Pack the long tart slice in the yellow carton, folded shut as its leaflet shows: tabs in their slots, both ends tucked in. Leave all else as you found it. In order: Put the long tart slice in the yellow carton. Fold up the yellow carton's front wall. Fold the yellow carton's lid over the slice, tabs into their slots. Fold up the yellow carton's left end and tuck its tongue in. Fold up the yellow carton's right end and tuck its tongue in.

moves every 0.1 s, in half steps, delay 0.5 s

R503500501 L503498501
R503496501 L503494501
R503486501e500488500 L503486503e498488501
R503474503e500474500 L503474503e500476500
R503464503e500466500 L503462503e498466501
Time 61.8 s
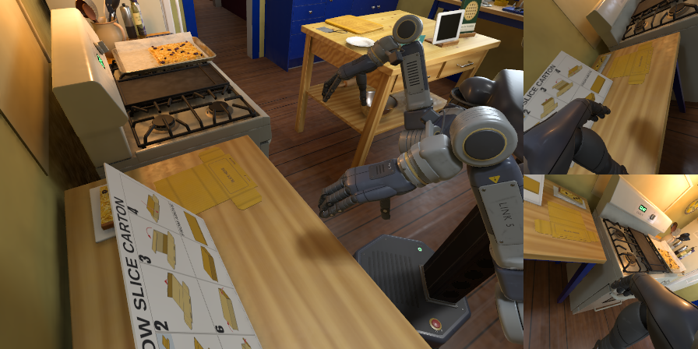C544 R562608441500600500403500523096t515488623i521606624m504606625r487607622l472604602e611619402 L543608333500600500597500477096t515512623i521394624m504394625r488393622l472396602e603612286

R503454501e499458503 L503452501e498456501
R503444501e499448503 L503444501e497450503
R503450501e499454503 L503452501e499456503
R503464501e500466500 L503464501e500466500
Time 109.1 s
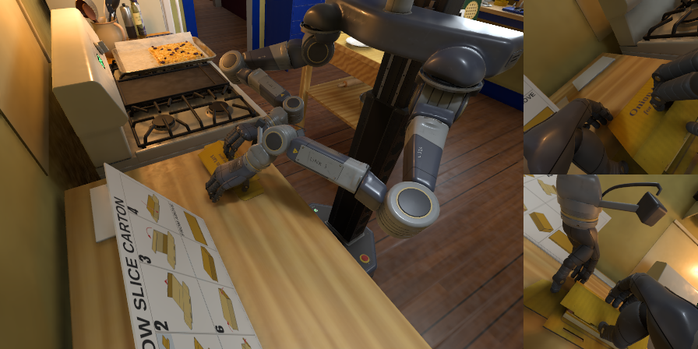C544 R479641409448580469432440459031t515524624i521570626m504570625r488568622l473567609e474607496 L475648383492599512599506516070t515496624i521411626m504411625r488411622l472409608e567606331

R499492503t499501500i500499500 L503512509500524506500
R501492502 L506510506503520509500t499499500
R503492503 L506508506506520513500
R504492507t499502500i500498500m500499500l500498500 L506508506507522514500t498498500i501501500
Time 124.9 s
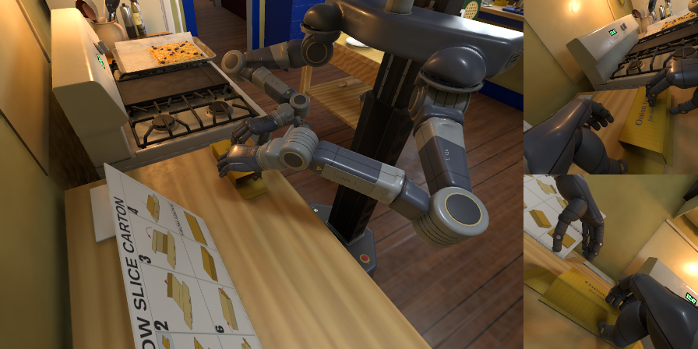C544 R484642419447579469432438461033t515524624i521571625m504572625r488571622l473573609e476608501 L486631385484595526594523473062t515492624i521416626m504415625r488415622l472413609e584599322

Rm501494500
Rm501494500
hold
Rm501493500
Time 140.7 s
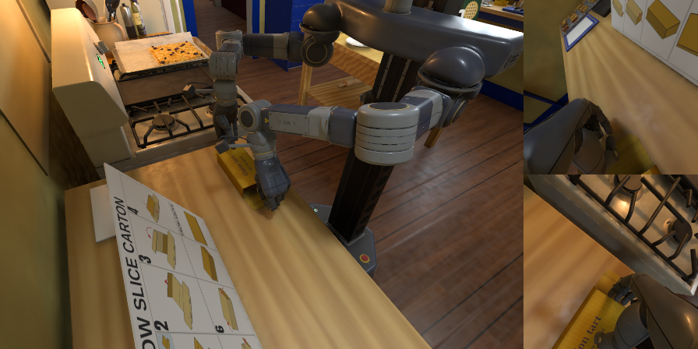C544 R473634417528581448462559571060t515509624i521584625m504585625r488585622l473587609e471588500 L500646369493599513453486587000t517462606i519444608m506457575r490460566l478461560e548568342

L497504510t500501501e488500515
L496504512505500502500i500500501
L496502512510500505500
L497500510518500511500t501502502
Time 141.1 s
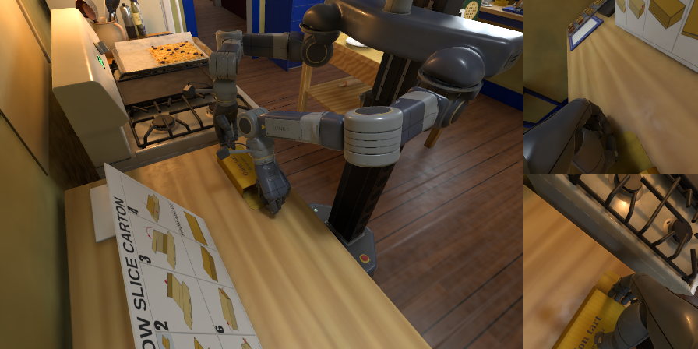C544 R472634417528581448462559571060t515509624i521584625m504585625r488585622l473587609e471588500 L501653370497600505450494587000t517462606i519444608m506457575r490460566l478461560e543573346

L498498507529502516500
L499496504534502518500i500502501
L502496506534500520500t500500499e553504450
Rm500498500 L500498506532500521500i500503500
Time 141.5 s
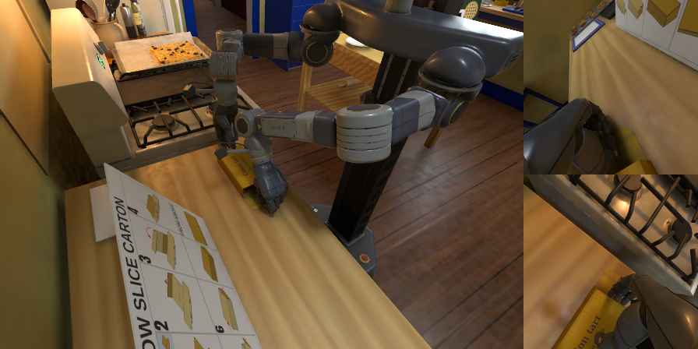C544 R473634417528581448462559571060t515509624i521584625m504585625r488585622l473587609e471588500 L500653372496600505450494586000t517461605i519443607m506457575r490460566l478461560e543572347

Ri500498500 L499498509531502517500i500504499
L498498511529502516500
Rm500497501 L494498515524502513500
L494498519516502509500i501504498
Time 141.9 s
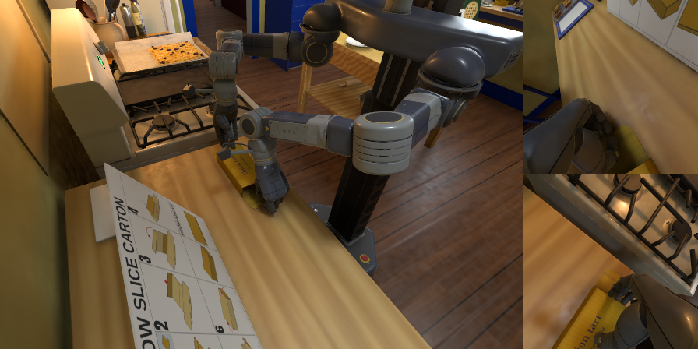C544 R473634417528581449462558572061t515509624i521585625m504586625r488585622l473587609e471587500 L499652373486596524452472583000t518463607i518442609m506457575r490460566l478461560e552572337

Ri501496501m500495501 L493498522i501505498
Rm500494500 L491498522
Ri500494501m500493500r500499500 L491498524
Ri500493500m500492499 L491498524i501506499
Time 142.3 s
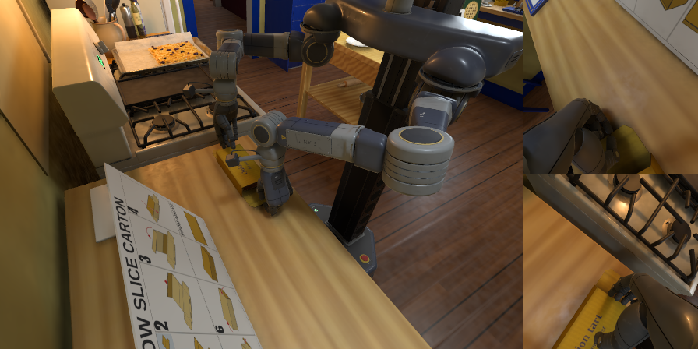C544 R472634417527581449462558572062t515509624i521586625m504586625r488585622l473587609e471587500 L499650374475587542456451576000t518463606i518442609m506457575r490460566l478461560e562575330

Ri500493500m500491499 L493498517i500504501
Ri500494500 L501488504e499486503
Ri500497500 L507468496500500500500i499499502e508480497
L507442496e508472499
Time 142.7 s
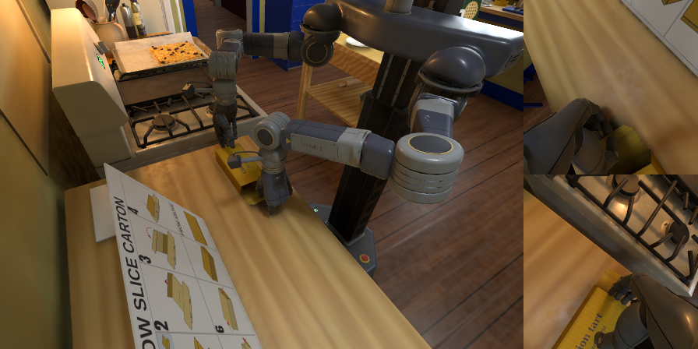C544 R472634418527582450462557572064t515509624i522588626m504588626r488586622l473587609e471587500 L498649375473585545458447574000t518463606i518442608m506457575r490460566l478461560e562576330

Ri500502500m500502500 L504428499i500498501e507464502
Ri500504500m500504500 L503450501i500497500
hold
L502498499
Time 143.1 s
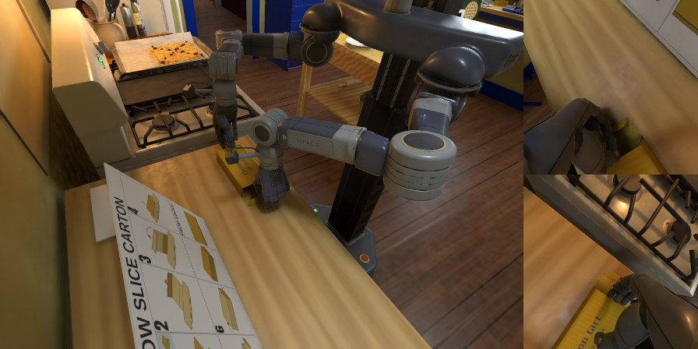C544 R472635417528581449462558572057t515509624i521581626m504581625r488585622l473587609e471588500 L497647378473584546458446573000t518462606i519447607m506457574r490460566l478461560e561574330

hold
hold
Lt500503505i499495506m500500504r500500501
Lt500516515i497480516m499498519r500503512l501501504
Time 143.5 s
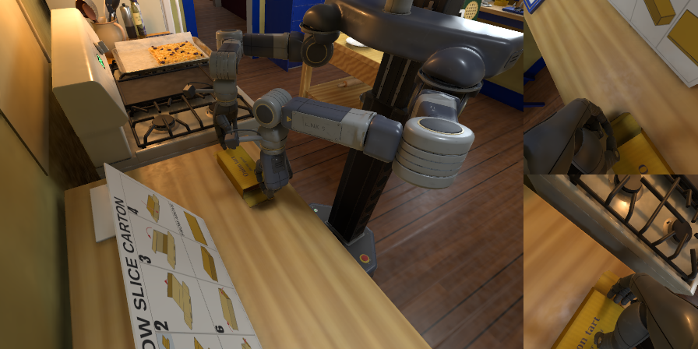C544 R473634417528581448462559571059t515509624i521583626m504582625r488585622l473587609e471588500 L497636378473585546458447573000t518463606i519445608m506457575r490460566l478461560e562569331

Lt499534518i499463517m498478541r498488541l501500525
Lt500541512i502458509m496445545r496461554l497476546
Lt499534504i501471501m498447531r497435542l492442540
Lt498519499i504488499m500462510r499450518l492437517
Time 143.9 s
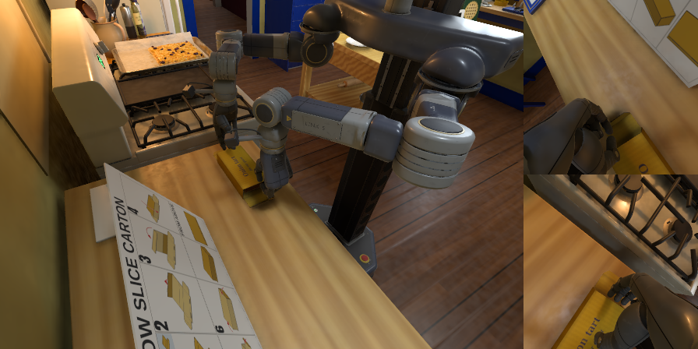C544 R473634417528581448462559571060t515509624i521584626m504584625r488585622l473587609e471588500 L497636377473584546458446573000t518463606i519444608m506457575r490460566l478461560e563569331

Lt498508498i503496499m501481500r501473501l495460499
Lr501487498l500483493
Lr500491498
Ll501497498
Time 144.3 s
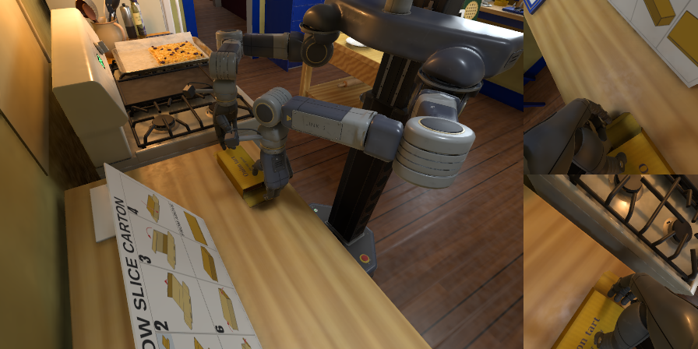C544 R473634417528581448462559571060t515509624i521584626m504584625r488585622l473587609e471588500 L497636377473584546458446573071t517499625i518402626m503424622r487440615l478453598e563569331

Ll500498499
Lt500492502i500503501m500503500r500503500l500501501
L501500497505500502500t500489502i500512501m500512500r500512500l500508504
L502498493508500506500
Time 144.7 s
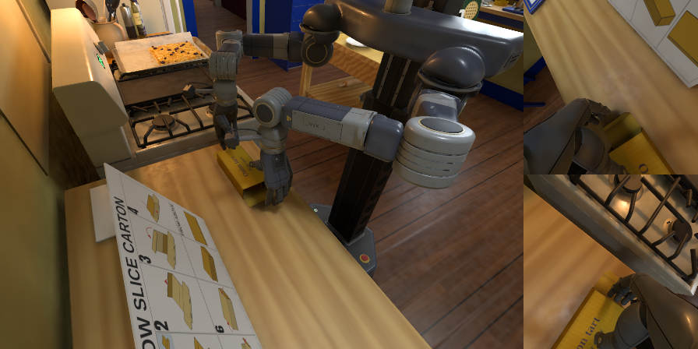C544 R473634417528581448462559571060t515509624i521584626m504584625r488585622l473587609e471588500 L497636377473584546458446573096t515512623i521394624m504394625r488397623l472398604e563569331

L501498491511500507500i500505500m500505500r500505500l500506503
L501498491511500507500t500497500i500499500m500501500r500502500
L502500493510500505500t500488501i500505501m500503500
L502504493508500506500t500499500i500503500m500501500
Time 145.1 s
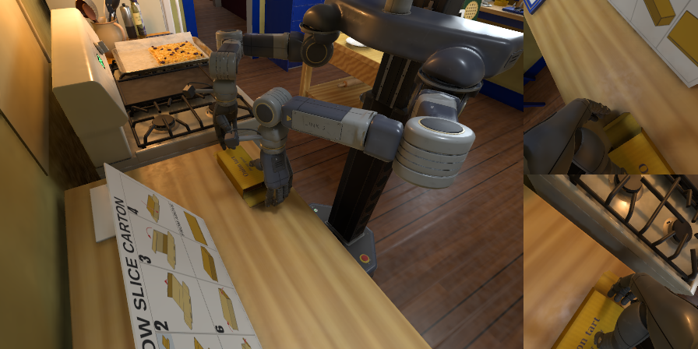C544 R473634417528581448462559571060t515509624i521584626m504584625r488585622l473587609e471588500 L497636377473584547458446573096t515509624i521396625m504395625r487395622l472397603e563569330

L501510496508500506500t500491500i500507500m500504500
L501512497506500504500t500506499i500498499m500499500l500501500
L501512497505500502500
L503514501t500504499i500499500m500501500r500503500l501503501
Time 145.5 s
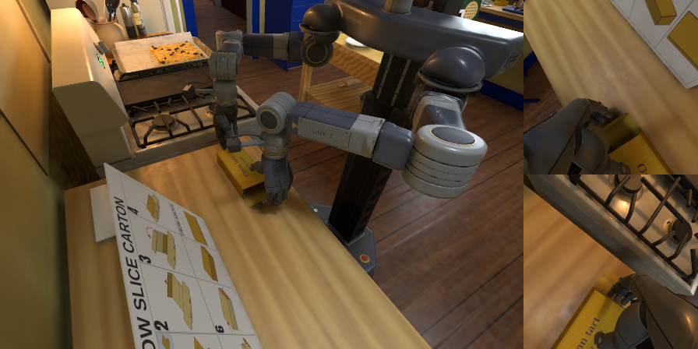C544 R473634417528581448462559571060t515509624i521584626m504584625r488585622l473587609e471588500 L497636376469579553461438568081t515500625i521404625m504404625r487404622l472404606e568572327

L500510506i500501500l501503502
L496506512501500502500t500497500i500504500m500503500r500503500l500503502
L494502513t500496500m500501500r500503500
L496498512t500490501i500506501m500503500r500505500l500503501
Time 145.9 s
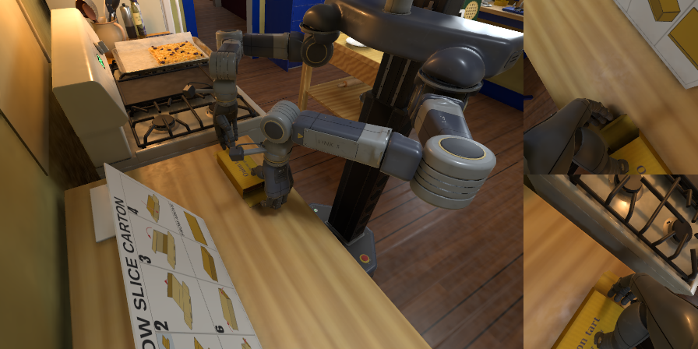C544 R473634417528581448462559571060t515509624i521584626m504584625r488585622l473587609e471588500 L497638375466575557463434565073t515496625i521409625m504406625r487405621l472405607e571575325

L498498511t500492501i500504501r500506500l500504501
L498500511t500493500i500505500m500503500r500506500l500505501
L496506512m500502500l500504500e487498506
Rm500501501 L495512510t500497500i500504500m500502500r500503500l500503500
